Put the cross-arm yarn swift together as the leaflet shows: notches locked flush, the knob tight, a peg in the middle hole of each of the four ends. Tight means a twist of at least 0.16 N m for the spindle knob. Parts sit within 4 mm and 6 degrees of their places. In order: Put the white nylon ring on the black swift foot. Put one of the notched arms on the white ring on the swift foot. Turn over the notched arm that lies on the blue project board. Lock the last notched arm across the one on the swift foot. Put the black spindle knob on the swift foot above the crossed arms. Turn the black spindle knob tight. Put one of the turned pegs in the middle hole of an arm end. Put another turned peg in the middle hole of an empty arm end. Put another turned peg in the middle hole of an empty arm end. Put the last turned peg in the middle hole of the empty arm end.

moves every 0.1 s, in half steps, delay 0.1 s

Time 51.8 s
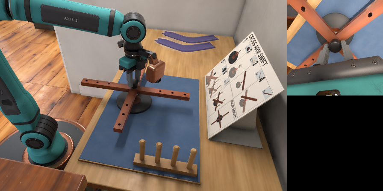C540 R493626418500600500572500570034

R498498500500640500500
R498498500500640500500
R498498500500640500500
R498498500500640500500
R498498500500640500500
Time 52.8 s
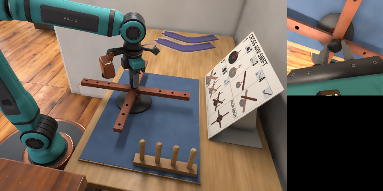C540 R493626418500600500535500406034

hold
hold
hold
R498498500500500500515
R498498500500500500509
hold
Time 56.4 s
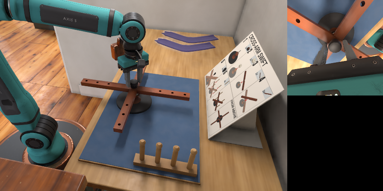C540 R493626418501600501423501436043

R498498500498406500500
R498498501498448500500
hold
R498498500500496500481
R498498500
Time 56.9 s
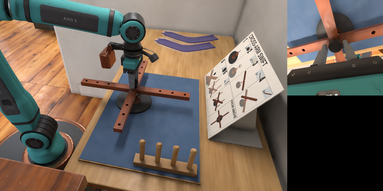C540 R493626418501600500475500403043

hold
hold
R500498500500508500500
R500498500500546500500
R498498500500590500500
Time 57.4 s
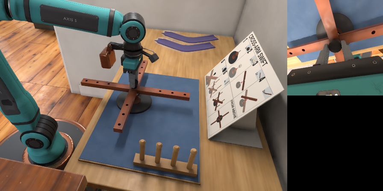C540 R493626418500600500473500404034

R498498500500624500500
R498498500500636500500
R498498500500640500500
R498498500502640500500
R498498500502640500500
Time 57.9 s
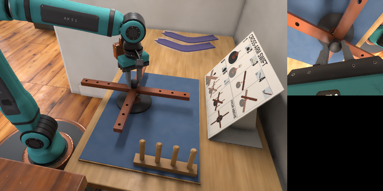C540 R493626418500600500408500461034

R498498500500640500500
R498498500500640500500
R498498500500642500500
R498498500500642500500
R498498500500640500500
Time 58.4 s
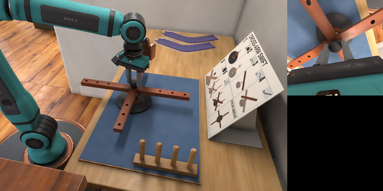C540 R493626418500600500419500559034

R498498500500640500500
R498498500500640500500
R498498500500640500500
R498498500500640500500
R498498501500640500500
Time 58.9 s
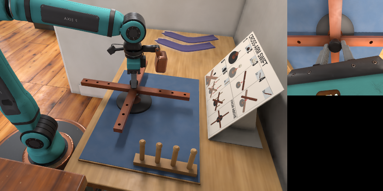C540 R493627418500600500508500600034

R498498501500640500500
R498498501500640500500
R498498501500642500500
R498498501500642500500
R498498501500640500500
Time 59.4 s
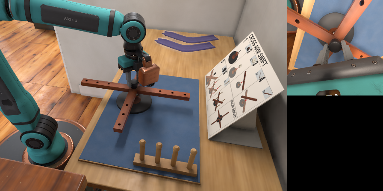C540 R493627418500600500590500544034

R498498501500640500500
R498498501500640500500
R498498501500640500500
R498498501500640500500
R498498501500640500500
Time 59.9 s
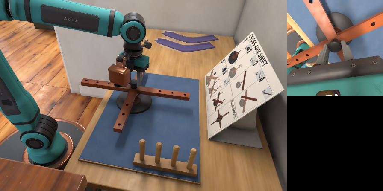C540 R493627418500600500585500447034

R498498501500634500500
R500498502500596500500
hold
hold
R500498500500504498500
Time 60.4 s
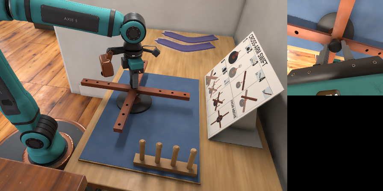C540 R493627418500600500528500404034

hold
hold
hold
R500498502500500500514
R500498502500500500509
hold
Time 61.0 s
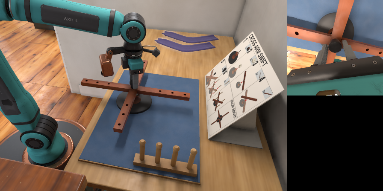C540 R493627418500600500527500404042

hold
R496498499500474498500
R498498500500430498500
R498498500500390500500
R498498500500368500500
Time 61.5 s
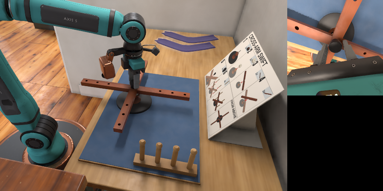C540 R493627418500600500547500412043

R498498500500362500500
R498498500500360498500
R498498500500360498500
R498498500499360498500
R498498500498360500500
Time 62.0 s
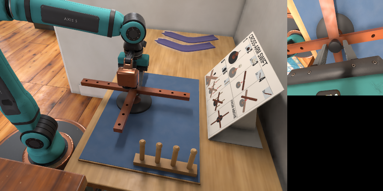C540 R493627418500600501600500493043

R498498500498360500500
R498498500500360500500
R498498500500360498500
R498498500500360498500
R498498501500360498500
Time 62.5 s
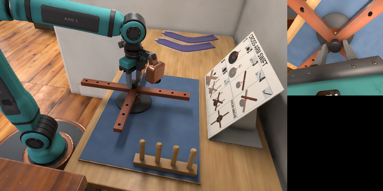C540 R493627418500600500558500582043

R498498501500360500500
R498498500500360500500
R498498500500360500500
R498496500500358500500
R498496500500358500500
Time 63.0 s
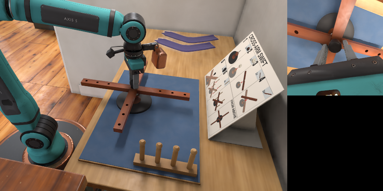C540 R493627418500600500460500592043

R498498500500360500500
R498498500500360500500
R498498500500360500500
R498498500500360500500
R498498500500360500500
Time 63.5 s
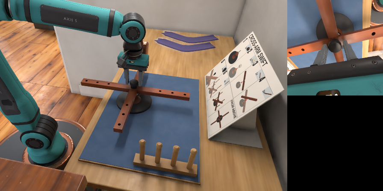C540 R493627418501600500401501513043

R498498500500360500500
R498498500500360502500
R498498500500360502500
R500498500500360500500
R500498500500384500500
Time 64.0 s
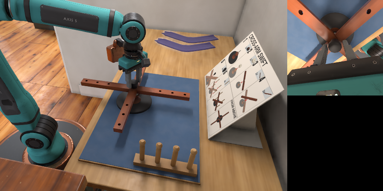C540 R493627418500600500438500422043

R498498500500428500500
hold
hold
R498498501500498500481
hold
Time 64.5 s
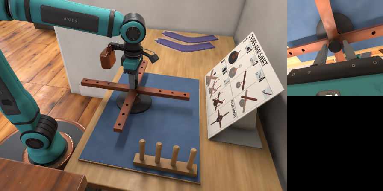C540 R493627418500600500475500403043

hold
hold
R498498500500524500500
R498498500500568500500
R498498500500608500500
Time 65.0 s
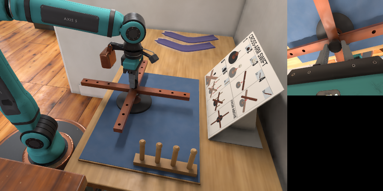C540 R493627418500600500469500405034

R498498500500632500500
R498498500500638500500
R498498500500640500500
R498498500500640500500
R498498500500640500500
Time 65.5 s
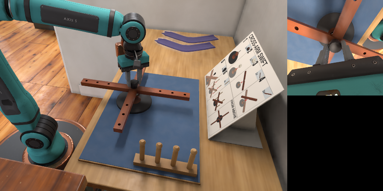C540 R493627418500600500405500470034

R498498500500640500500
R498498500500640500500
R498498500500642500500
R498498500500642500500
R498498500502640500500
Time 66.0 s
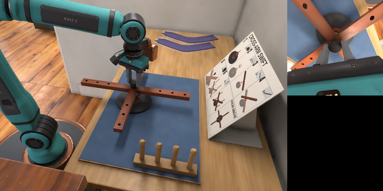C540 R493627418500600500425500566034

R498498500502640500500
R498498500502640500500
R498498501502640500500
R498498501502640500500
R498498501502640500500
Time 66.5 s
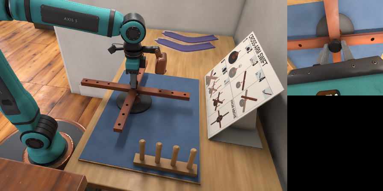C540 R493627418500600500518500598034

R498498501502642500500
R498498501502642500500
R498498501500642500500
R498498501500640500500
R498498501500640500500
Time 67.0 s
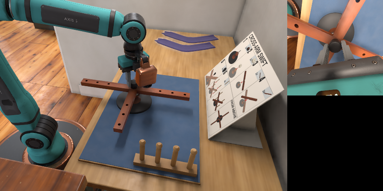C540 R493627418500600500594500535034

R498498501500640498500
R498498500500640500500
R498498500500640500500
R498498500500640500500
R498498501500640500500
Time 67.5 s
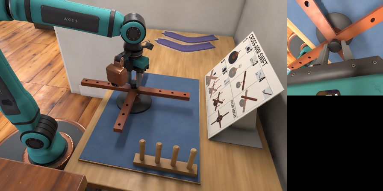C540 R493627418500600500579500438034

R498498501500616500500
R498498501500572500500
R498498500500532500500
hold
hold
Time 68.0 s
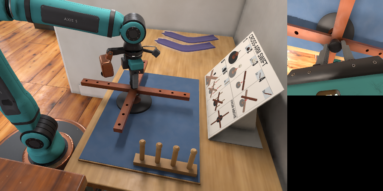C540 R493627418500600500528500404034

hold
R498498500500500500514
R498498501500500500509
hold
hold
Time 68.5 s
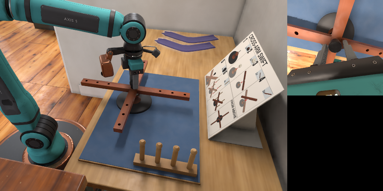C540 R493627418500600500527500404043

R498498500500492500500
R498498500500454498500
R500498500500412498500
R498498500500378498500
R498498500498364500500
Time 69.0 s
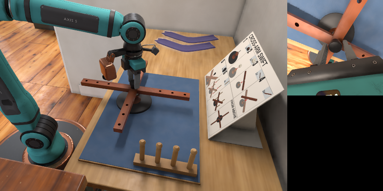C540 R493627418500600501555500417043

R498498500498360500500
R498498500498360500500
R498498500500360500500
R498498500500360500500
R498498500500360498500
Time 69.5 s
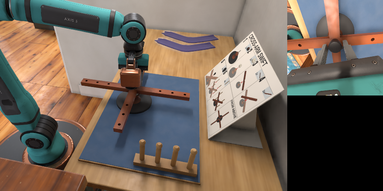C540 R493627418500600500600500493043

R498498500500360498500
R498498501500360498500
R498498501500358500500
R498498500500358500500
R498498500500360500500
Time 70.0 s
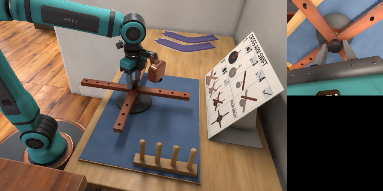C540 R493627418500600500549500587043

R498498500500360498500
R498498500500360498500
R498498500500360498500
R498498500500360500500
R498498500500360500500
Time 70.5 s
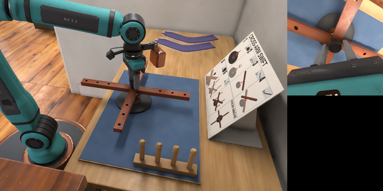C540 R493627418501600500450500587043

R498498500500360500500
R498496500500360500500
R498496500500360500500
R500498500500360500500
R500498500500360500500
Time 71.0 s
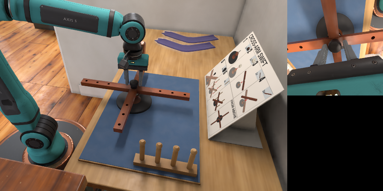C540 R493627418501600500400501502043

R498498500500360502500
R498498500500358502500
R498498500500358500500
R498498500500366500500
R498498500500406500500
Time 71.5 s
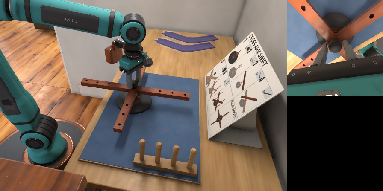C540 R493627418500600501447501415043

R498498501498450500500
hold
R498498501500496500481
R498498500
hold
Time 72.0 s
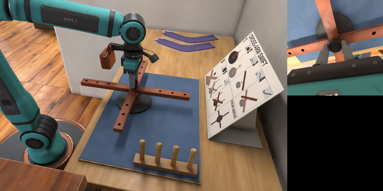C540 R493627418500600500476500403035

hold
R500498500500508500500
R500498500500544500500
R500498500500584500500
R500498500500614500500
R498498500500626500500
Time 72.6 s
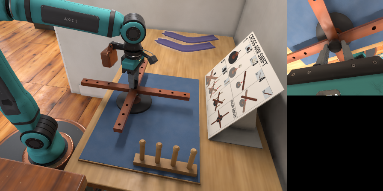C540 R493627418500600500457500410034

R498498500500632500500
R498498500500632500500
R498498500500632500500
R498498500500630500500
R498498500500632500500
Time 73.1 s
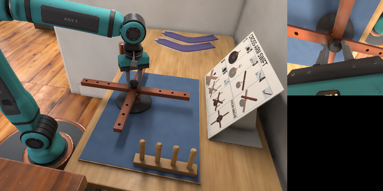C540 R493627418500600500402500482034

R498498500500632500500
R498498500500632500500
R498498500500630500500
R498498500500630500500
R498498500500630500500
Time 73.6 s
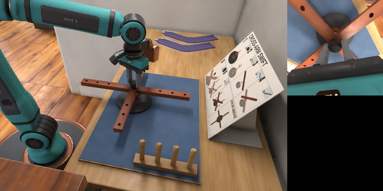C540 R493627418500600500429500570034

R498498500500632500500
R498498500500632500500
R498498500500632500500
R498498501500630500500
R498498501500630500500
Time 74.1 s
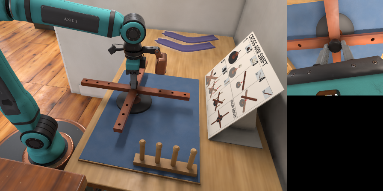C540 R493627418500600500517500599034

R498498501500624500500
R498498501500588500500
R498498501500548500500
hold
hold
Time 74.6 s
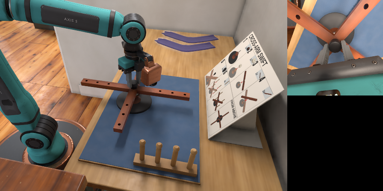C540 R493627418500600500580500561034

hold
hold
R498498501502508500500
R498498501502516500500
R498498501500520500500
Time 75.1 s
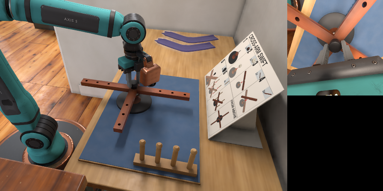C540 R493627418500600500582500557034

R498498501500522500500
R498498501500524500500
R498498501500524500500
R498498501500524500500
R498498501500522500500
